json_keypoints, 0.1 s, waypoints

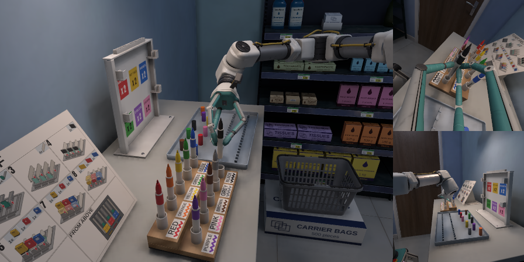R 557 -51 123, -3 92 -39, 100 2 -2, 9, tips 0 -17 199, 7 4 198, -5 4 198. Base. Camera 450 578 487, 22 -86 -46, -97 -24 -3
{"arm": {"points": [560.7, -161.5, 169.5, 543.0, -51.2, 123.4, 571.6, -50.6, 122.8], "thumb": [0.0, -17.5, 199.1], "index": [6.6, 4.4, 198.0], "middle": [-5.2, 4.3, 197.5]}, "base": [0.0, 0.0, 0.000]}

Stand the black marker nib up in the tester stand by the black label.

{"arm": {"points": [563.0, -159.3, 157.5, 548.0, -48.2, 113.4, 568.0, -47.4, 113.3], "thumb": [0.0, 0.5, 192.8], "index": [3.5, -7.6, 194.9], "middle": [-2.8, -7.1, 194.6]}, "base": [0.1, 0.4, 0.000]}
